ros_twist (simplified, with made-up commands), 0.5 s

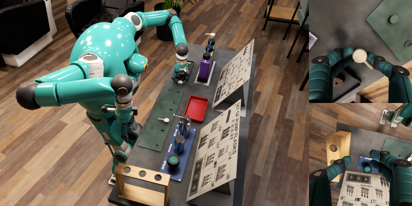R 269 -434 1092, 0 0 -100, -26 97 0, 36, tips 0 -27 145, 12 26 147, -12 26 147. L 328 270 825, 2 2 -100, -74 -68 -2, 27, tips 0 22 145, 12 -22 147, -12 -22 146. Base. Camera 572 -1028 1866, -22 69 -69, 95 31 0

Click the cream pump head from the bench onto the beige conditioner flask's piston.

right_twist: {linear: {x: 0.000, y: 0.000, z: 0.000}, angular: {x: 0.00, y: 0.00, z: 0.00}}
right_gripper: {position: 0.036}
right_thumb: {thumb_x: 0.000, thumb_y: 0.000, thumb_z: 0.000}
right_index: {index_x: 0.000, index_y: 0.000, index_z: 0.000}
right_middle: {middle_x: 0.000, middle_y: 0.000, middle_z: 0.000}
left_twist: {linear: {x: 0.000, y: 0.000, z: 0.000}, angular: {x: 0.00, y: 0.00, z: 0.00}}
left_gripper: {position: 0.006}
left_thumb: {thumb_x: 0.000, thumb_y: -0.035, thumb_z: -0.013}
left_index: {index_x: 0.000, index_y: 0.026, index_z: -0.009}
left_middle: {middle_x: 0.000, middle_y: 0.026, middle_z: -0.010}
cmd_vel: {linear: {x: 0.000, y: 0.000}, angular: {z: 0.000}}
